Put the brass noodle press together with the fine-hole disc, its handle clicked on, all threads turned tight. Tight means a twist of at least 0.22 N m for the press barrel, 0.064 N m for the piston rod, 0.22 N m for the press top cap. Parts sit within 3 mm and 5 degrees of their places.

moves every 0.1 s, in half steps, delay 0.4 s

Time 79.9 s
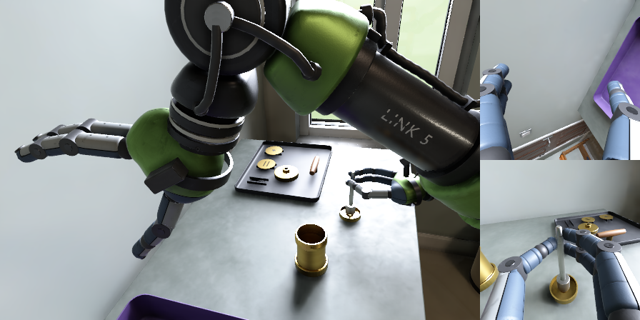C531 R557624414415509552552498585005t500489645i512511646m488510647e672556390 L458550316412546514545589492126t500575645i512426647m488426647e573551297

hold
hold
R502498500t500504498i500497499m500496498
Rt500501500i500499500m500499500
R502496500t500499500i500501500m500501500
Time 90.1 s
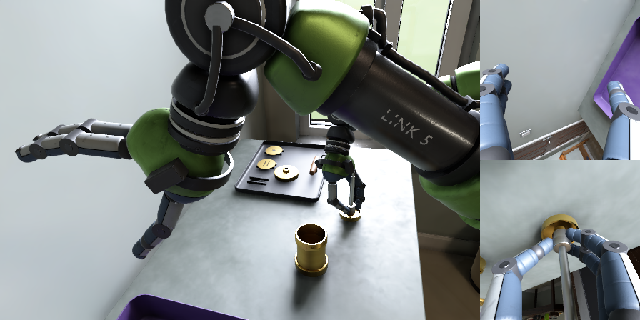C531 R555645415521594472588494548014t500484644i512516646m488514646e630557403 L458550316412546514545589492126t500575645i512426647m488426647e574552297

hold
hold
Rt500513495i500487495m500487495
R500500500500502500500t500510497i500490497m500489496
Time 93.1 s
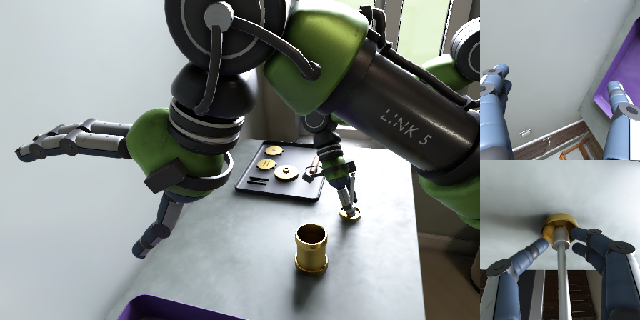C531 R556644414534594499507499600031t500476645i512523646m488524647e610549407 L458550316412546514545589492126t500575645i512426647m488426647e574552297

R511498496500348498500
R510498500500346500500
R510498501500346500500
R510498503500346500500
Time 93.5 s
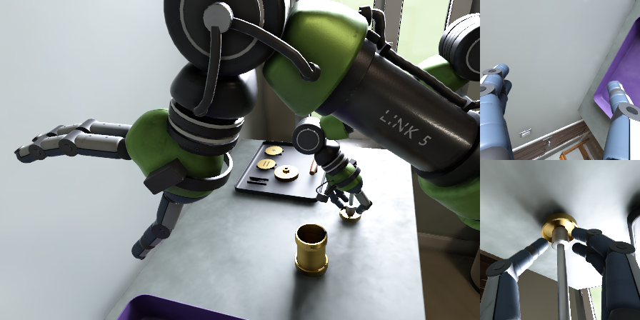C531 R556643414524594524429500570031t500476645i512523646m488524647e605548401 L458551316412546514545589492126t500575645i512426647m488426647e574552297

R511496506502348498500
R509496505502346500500
R509496507502346500500
R507498507502346500500
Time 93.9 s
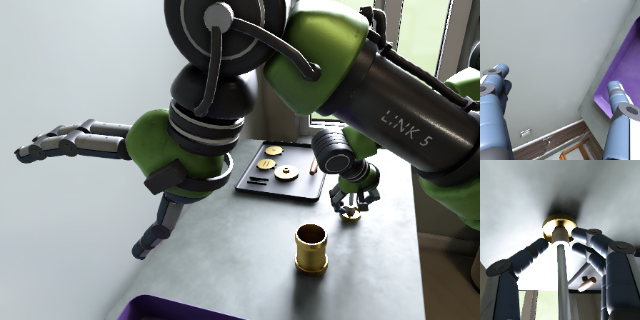C531 R556643414497594533400499494031t500476645i512523646m488524647e619554394 L458551316412546514545589492126t500575645i512426647m488426647e574552297

R505498509502346502500
R503498509502350502500
R501498506501368504500
R499498506501388504500
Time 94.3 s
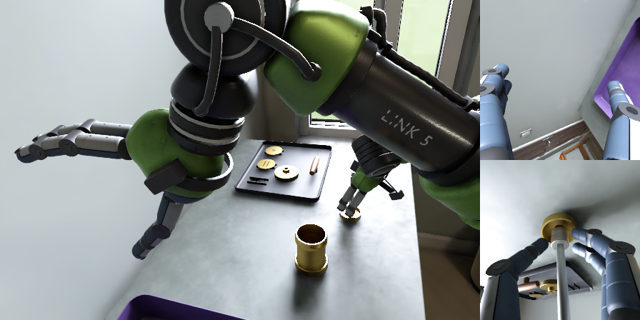C531 R557643414473594519439499421031t500476645i512523646m488524647e641559393 L458551316412546514545589492126t500575645i512426647m488426647e574552297

R499500506501404504500
R497500506501412504500
R497500508501420504500
R497500508501424504500
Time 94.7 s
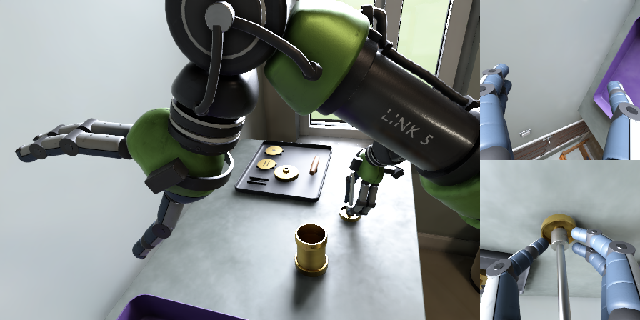C531 R557644414469595493516498401031t500475645i512523646m488524647e657559393 L458550316412546514545589492126t500575645i512426647m488426647e574552297

R497498508501438504500
R497498504501460504500
R500498502
hold
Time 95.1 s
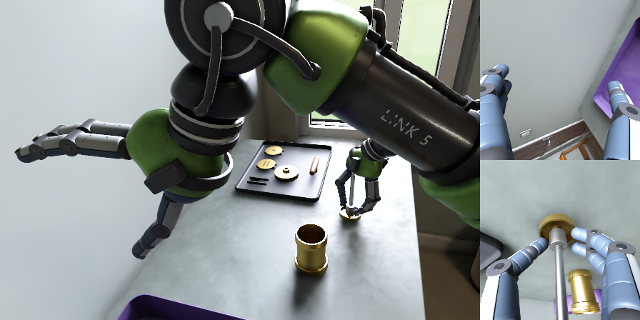C531 R557644414475594477563498422031t500475645i512523646m488524647e659558391 L458551316412546514545589492126t500575645i512426647m488426647e574552297

R502498500500496500500
hold
hold
hold
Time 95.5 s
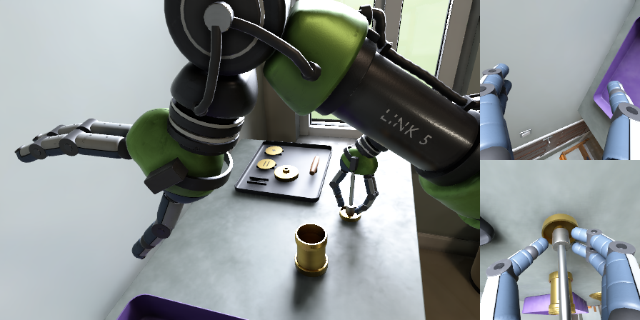C531 R556644415480594472581500441031t500475645i512523646m488524647e656559391 L458551316412546514545589492126t500575645i512426647m488426647e574552297

R500500498t500504500i500497500m500496500
Ri500496500m500495500
Rt500504500m500495500
Rt500504500i500496500m500495500
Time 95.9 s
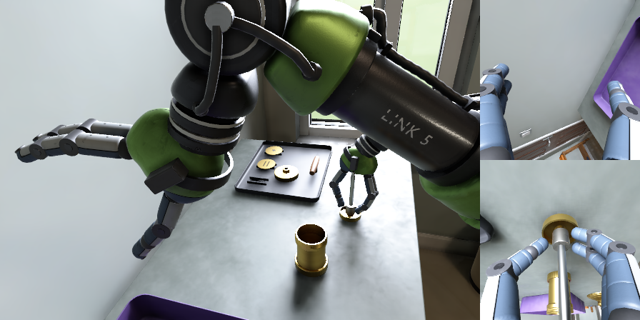C531 R556644415481594472582500443031t500475645i512523646m488524647e656559391 L458550316412546514545589492126t500575645i512426647m488426647e574552297

Rt500504500i500496500m500495500
R502500500500504500500t500504500i500496500m500495500
R504500499500524500500t500504500i500496500m500495500
R505500497500546500500t500503499i500498499m500497499
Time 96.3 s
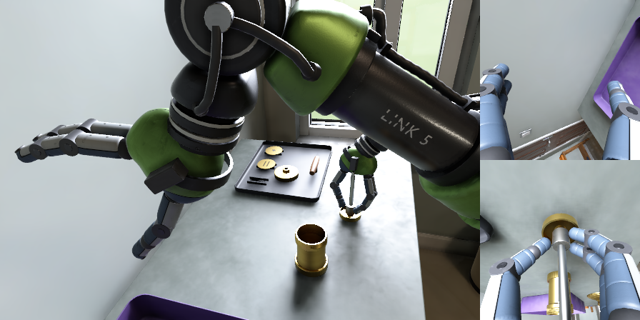C531 R556644415481594472582499443023t500479645i512520646m488519647e656559391 L458550316412546514545589492126t500575645i512426647m488426647e574552297

R507500497500564500500t500510495i500492497m500491496
R505500497498572500500t500518492i500487495m500486494
R504498499498578500500t500520490i500486494m500485493
R502498498498584500500i500486495m500485494
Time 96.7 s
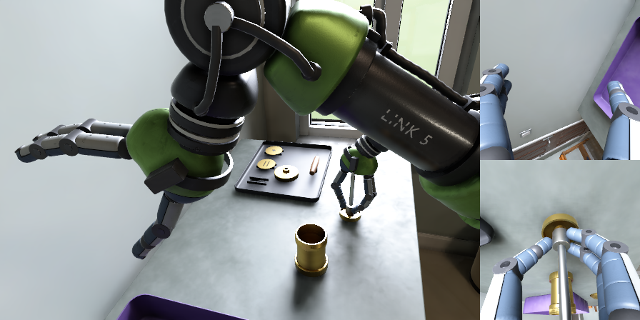C531 R556644415479594473578499438017t500482646i512517647m488516647e656559391 L458550316412546514545589492126t500575645i512426647m488426647e574552297

R502500498498602500500t500519492
R500502498498622500500
R501502496498640502500
R499502496500650502500
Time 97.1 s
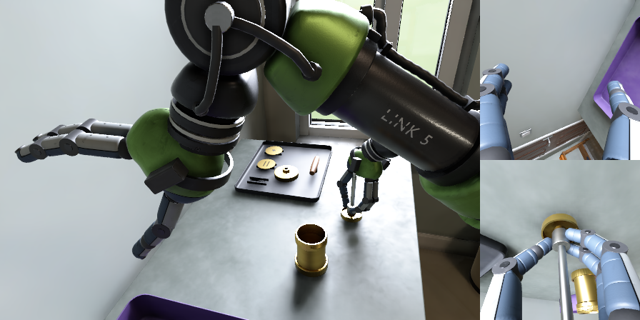C531 R557644414472594481549497413014t500484644i512515645m488514646e659558391 L458550316412546514545589492126t500575645i512426647m488426647e574552297

R497502493502654500500
R497502493502654498500
R497502493500654498500
R495502493500654498500
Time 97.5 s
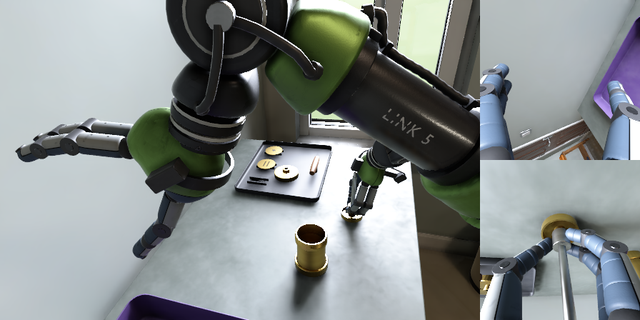C531 R557644414466594501485495401013t500484644i512516646m488514646e655559393 L458550316412546514545589492126t500575645i512426647m488426647e574551297

R495502493498654498500
R495500495498654498500
R494500497496656497500
R492500499496656499500
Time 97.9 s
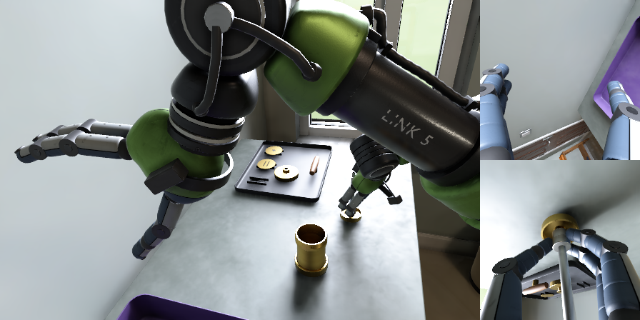C531 R557645414477594527416495446013t500484644i512516646m488514646e637558393 L458551316412546514545589492126t500575645i512426647m488426647e573551297

R494502501496656499500
R493502503498656500500
R495500503498656500500
R495500505498658502500
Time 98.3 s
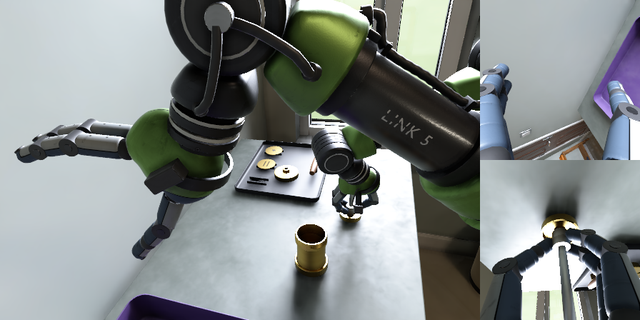C531 R556645414505594535404495527013t500484644i512516646m488514646e616553395 L458551316412546514545589492126t500575645i512426647m488426647e574552297

R497502508498658502500
R499502508498658502500
R499502510498656502500
R501502508497656504500
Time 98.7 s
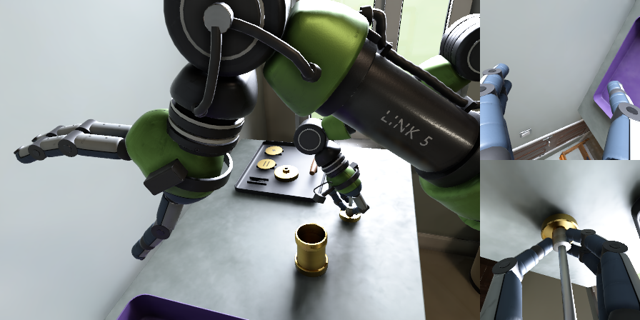C531 R556645414530593519457495590013t500484644i512516646m488514646e605547402 L458551316412546514545589492126t500575645i512426647m488426647e574552297

R503502509499656504500
R505502509499658504500
R507502507500658502500
R509502507500656502500
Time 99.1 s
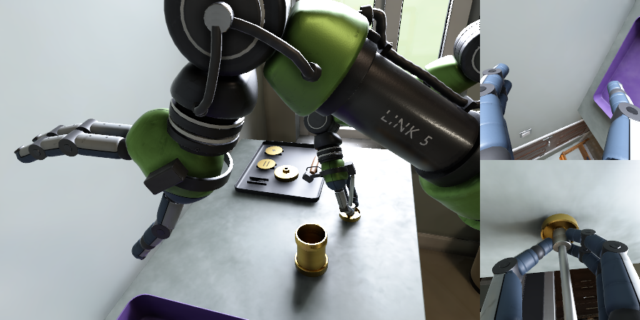C531 R555645414534594491539495592013t500484644i512516646m488514646e613551407 L458550316412546514545589492126t500575645i512426647m488426647e574552297

R509502505499644504500
R508502503501626504500
R506500503501588504500
hold
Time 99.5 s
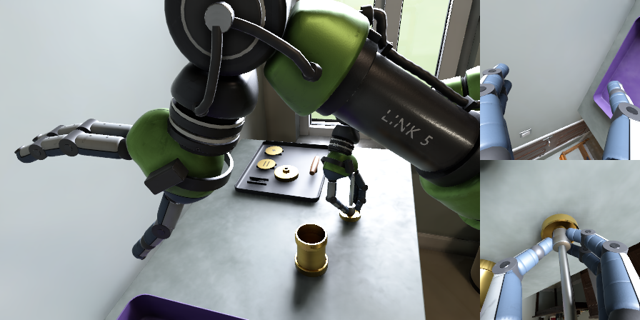C531 R555645414516594469595494531013t500484644i512516646m488514646e632557402 L458550316412546514545589492126t500575645i512426647m488426647e574552297

hold
hold
hold
R500500502500502502500t500517493i500485494m500484493
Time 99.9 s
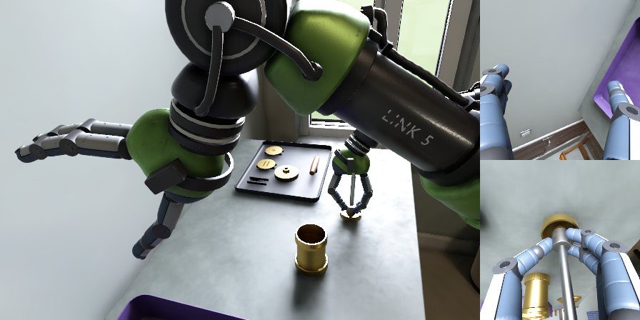C531 R556645415494594466595495468013t500484644i512516646m488514646e648559394 L458550316412546514545589492126t500575645i512426647m488426647e574552297

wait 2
Rt500509497i500492498m500492497
R500498502t500501500i500500501m500500501
Rt500499500i500501500m500501500
Rt500497500i500503500m500502500
